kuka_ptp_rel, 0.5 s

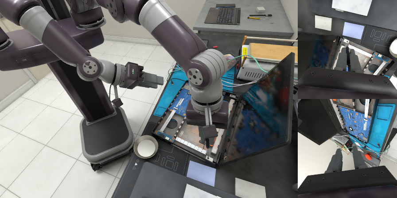R joints -44 44 50 47 112 35 166, 432 326 936, 14 86 -49, -60 -32 -73, 31. L joints 18 77 4 35 1 50 118, 658 378 875, 22 6 -97, -67 -72 -20, 11. Torso joints 736. Camera 811 177 1291, -66 19 -73, 38 92 -10

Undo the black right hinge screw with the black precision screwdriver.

R: PTP_REL {A1 0.01, A2 -0.08, A3 0.07, A4 0.04, A5 0.05, A6 0.02, A7 -0.06}
L: PTP_REL {A1 -0.16, A2 0.35, A3 -0.50, A4 -0.50, A5 -0.24, A6 0.64, A7 30.52}
L: GRIP(0.0)
